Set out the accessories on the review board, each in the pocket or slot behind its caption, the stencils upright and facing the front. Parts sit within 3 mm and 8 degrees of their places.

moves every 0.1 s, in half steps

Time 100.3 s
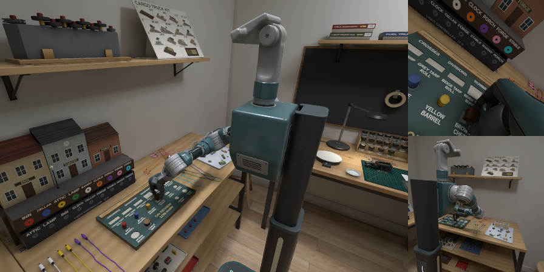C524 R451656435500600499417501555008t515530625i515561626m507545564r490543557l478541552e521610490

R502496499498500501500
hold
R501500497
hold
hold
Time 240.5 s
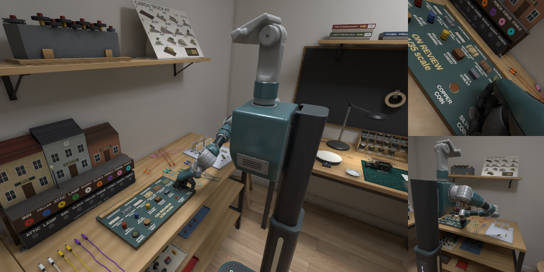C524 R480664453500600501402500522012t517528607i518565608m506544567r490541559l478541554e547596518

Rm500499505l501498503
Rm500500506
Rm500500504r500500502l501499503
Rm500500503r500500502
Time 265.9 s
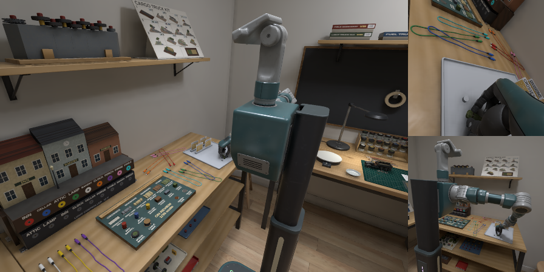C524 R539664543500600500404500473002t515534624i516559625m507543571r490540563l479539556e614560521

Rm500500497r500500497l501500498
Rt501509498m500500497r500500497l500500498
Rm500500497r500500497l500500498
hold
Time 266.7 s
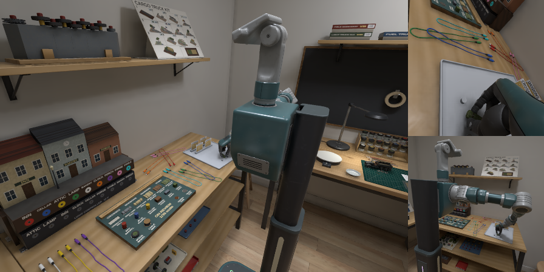C524 R539661543500600501404500473002t515534625i516559625m507544565r490541557l479541552e615559520

R501470497
R500476496
R499486498
hold
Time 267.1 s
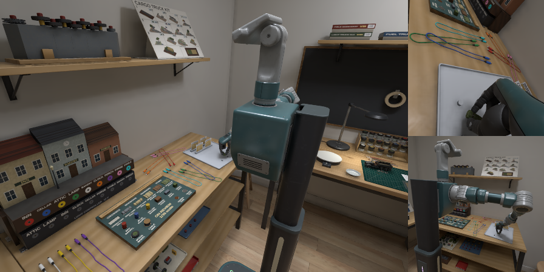C524 R539657543500600501404500473003t515534625i516559625m507545564r490542557l478542552e617557519

hold
B500501500
B499510500
B499525500
B498540500
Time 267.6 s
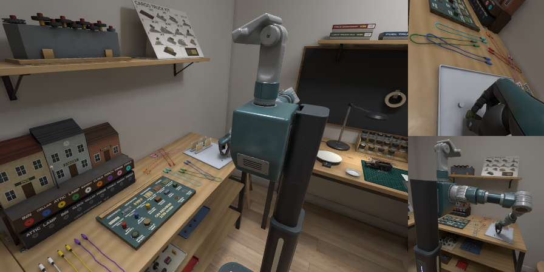C524 R538658541500600500404500473003t515534625i516559625m507545564r490542557l478542552e615557516

B498544501
R497494492502500499500 B498536501
B499519500
hold
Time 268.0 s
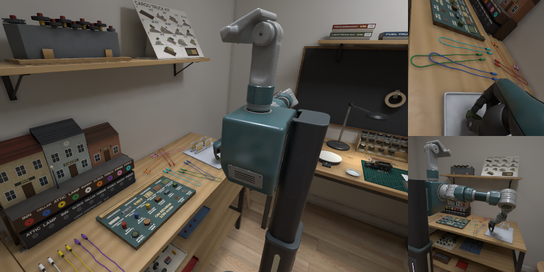C524 R529656526500600502404501473003t515534625i516559625m507545564r490542557l478542552e608557503

hold
hold
hold
hold
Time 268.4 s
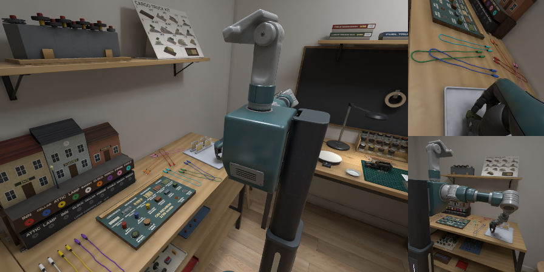C524 R531657528500600501404500473003t515534625i516559625m507545564r490542557l478542552e609557504

hold
hold
hold
hold
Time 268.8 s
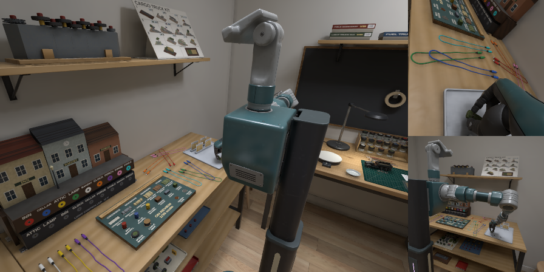C524 R530657528500600501404500473003t515534625i516559625m507545564r490542557l478542552e608557504

hold
R498488494
R494480489
R478476474500504500500
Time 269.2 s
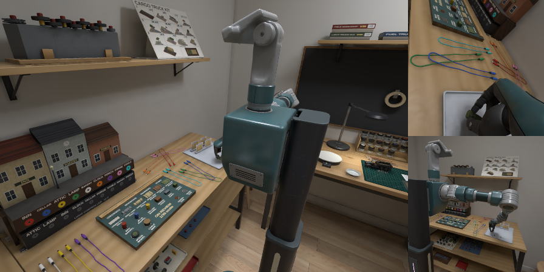C524 R529655527500600501404500473003t515534625i516559625m507545564r490542557l478542552e609557503

R459480453500510500500
R439488433500514500500
R428494420500514500500
R421496414500516500500
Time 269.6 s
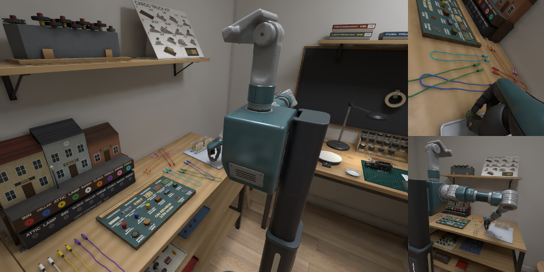C524 R517653514500600501402500482003t515534625i516559625m507545564r490542557l478542552e607557504

R422496416500516500500
R424496415500516500500t502509497i501492498r500501499
R424498415500516500500
R421498412501516502500
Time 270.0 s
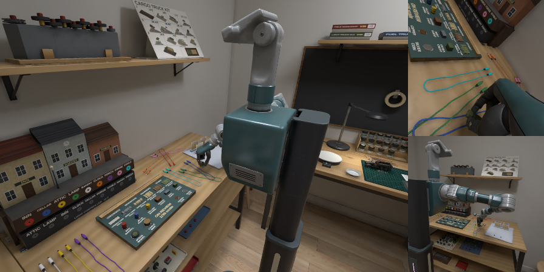C524 R501653497501600501400501493003t516535624i516560626m507545564r490542556l478542551e599564509

R421496412501518502500
R419496413501518502500e421554518
R419496413500518500500e409558514
R418498411500518500500e400564507
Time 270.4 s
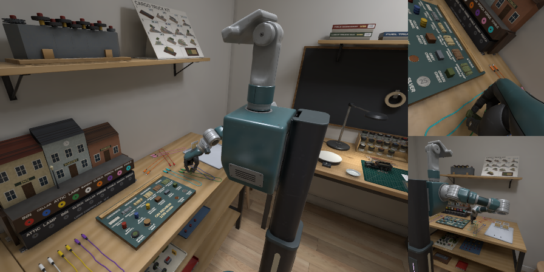C524 R485652480500600501400500505003t516535624i516560626m507545564r490543556l478542551e583575513

R420496410500518500500e394568496
R420498410501518502500e391568487
R421496412501516502500e387564478
R420498410500516500500e381562467
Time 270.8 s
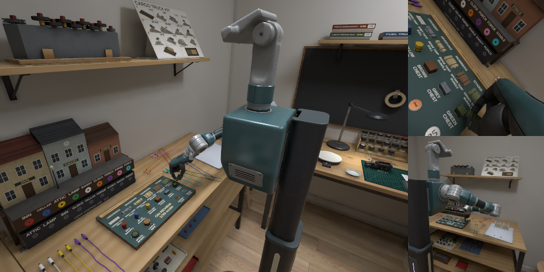C524 R468651463499600500401499517003t516535624i516560626m507545564r490543556l478542551e561588511

R420498410502516499500e380556457
R420498410502516499500e381550448
R419496413500516500500e385542438
R421498412500518500500e390536432
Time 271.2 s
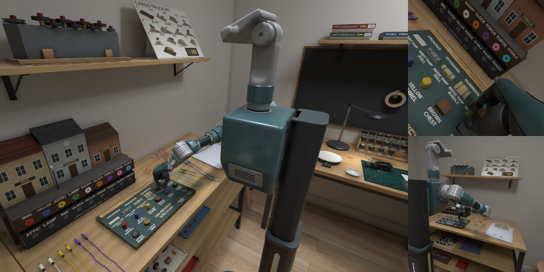C524 R452651445500600500404500529003t516535624i516560626m507545564r490543556l478542551e537599501

R421496412501518502500
R420498410501516502500
R420498410500516500500
R421498412500516500500t500508498i502490497e410508405
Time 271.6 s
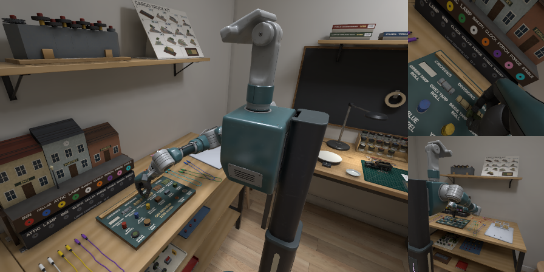C524 R435651428501600500408501540003t516535624i516560626m507545564r490543556l478542551e516605484

R421498412501516502500e415500402
R421496414501516502500e421494397
R423498413500516500500e422476399
R430498421500516500500e429464405
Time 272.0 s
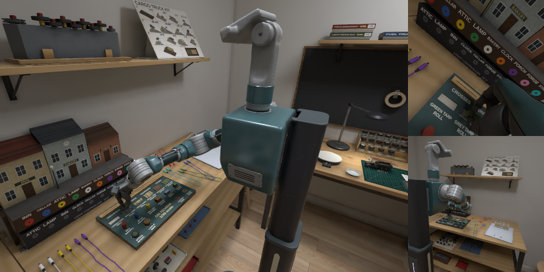C524 R420650410501600499413501550003t515534625i516559626m507545564r490543556l478542551e499603464

R438500431501514502500e445470409
R455510448501510502500
R470520466
R486526486
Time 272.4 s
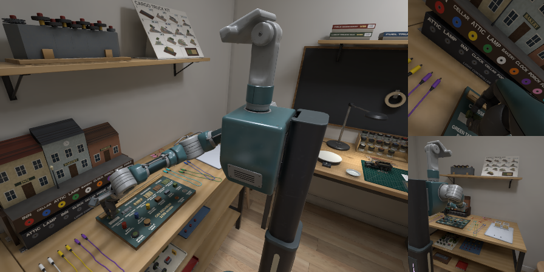C524 R411653401501600500416501555003t515534625i516559626m507545564r490543556l478542551e491599449

R496522495
R503514501
hold
R502500499500502500500
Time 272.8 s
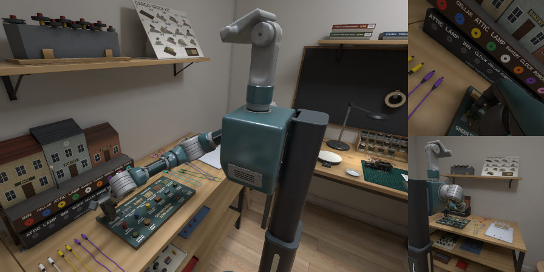C524 R411656401501600500416501555003t515534625i516559626m507545564r490543556l478542551e492600447

hold
hold
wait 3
R503498503
R503500503
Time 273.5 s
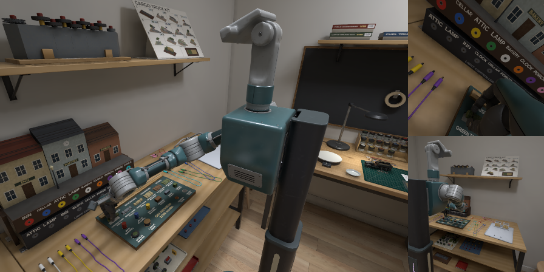C524 R411656401501600500417501555003t515534625i516559626m507545564r490543556l478542551e492600447

hold
hold
hold
R502502499
R501506497
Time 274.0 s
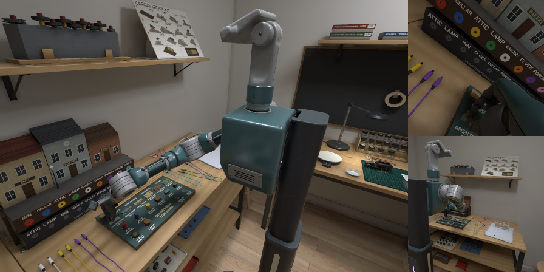C524 R411656401501600500417501555003t515534625i516559626m507545564r490543556l478542551e492601447

R503508497
R503510497
R502508499
R502508499
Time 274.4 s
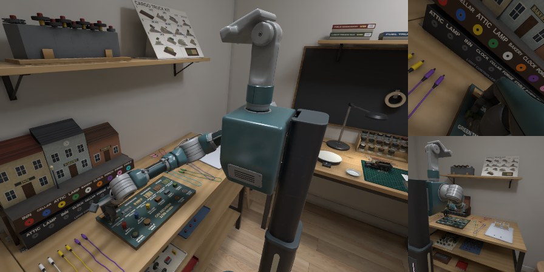C524 R411658401501600500417501556003t515534625i516559626m507545564r490543556l478542551e492601446

R502504499
R502504499
Rt502509497i501491497
Rt501507498i500493498
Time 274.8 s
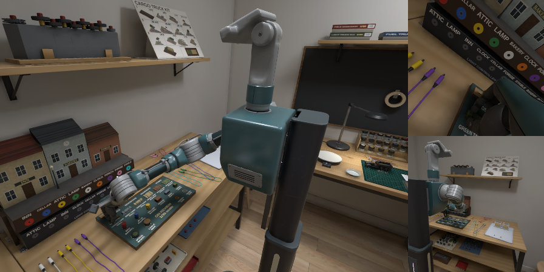C524 R411659401501600500417501556003t516534624i516559626m507545564r490543556l478542551e492602446

Rt500502499i500498499
Rt499499500i500501500
Rt500499500i501501500
Rt500498500i500502500
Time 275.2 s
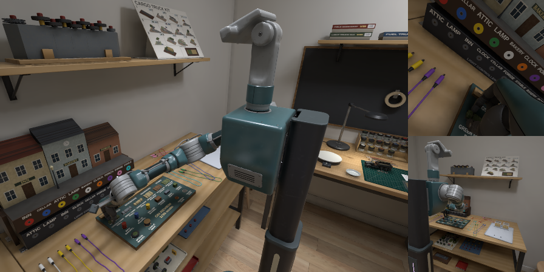C524 R411659401501600500417501555005t515533625i516561626m507545564r490543556l478542551e492602446

Rt500498500i500503500
Rt500496500i499505500m500500502r500499501l500499501
Ri499504500m500499505r500499504l500498504
Rt500498500i499502500m500499504l500499503
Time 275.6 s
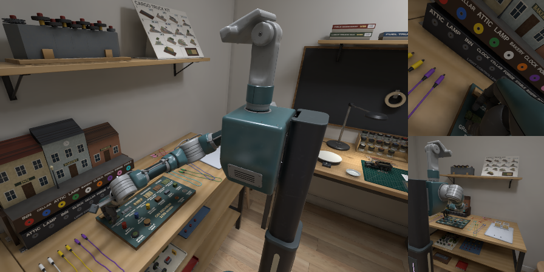C524 R411659401501600500417501555011t515529625i515565626m507544567r490541559l478540554e492602446

Rm500498505r500499507l501498503
Rm500498504l501499504
Rr500499505l501499504
Rm499500502r500500502
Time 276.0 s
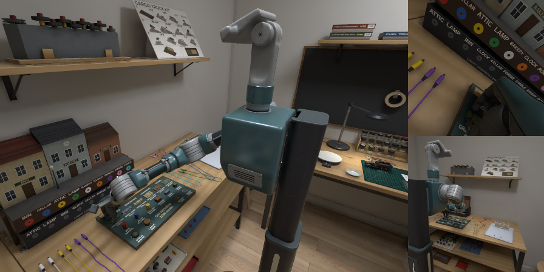C524 R411659401501600500417501555010t515529625i515565626m507542571r490540565l479539558e492602446

Rm499501502r500500502
Rr500500501l500500501
hold
R502494499m500501501
R502484499m500501501
R502472499
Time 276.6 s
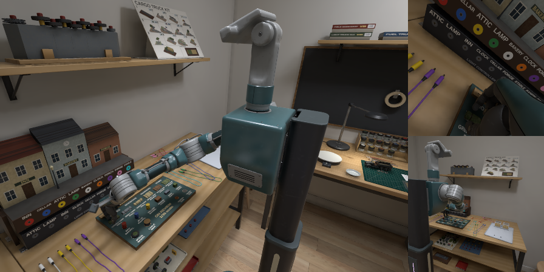C524 R411658401501600500417501555011t515529625i515565626m506543573r490540566l478539559e492601446

R502462499m500501501
R502462499
R502470499e493484509
R503484501
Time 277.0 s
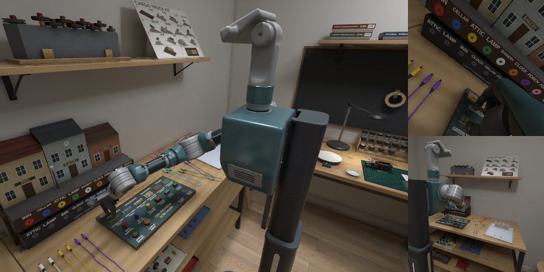C524 R411651401501600500417501555011t515529625i515565626m506544574r490540566l478539559e491599448

R502492499
hold
R502498499
hold
hold
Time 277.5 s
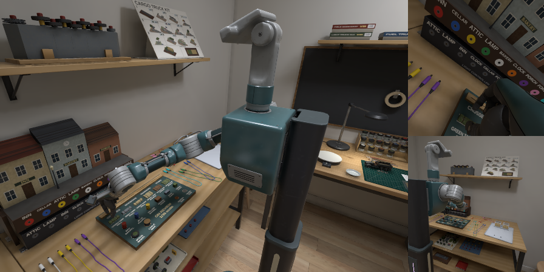C524 R411650401501600500417501555011t515529625i515565626m506544574r490540566l478539559e491598448

Rt500496501i500506501m500500504
Rt499484502i501518502m499501519
Rt500470501i504529501m498528544
Rt500466498i507532498m499552546
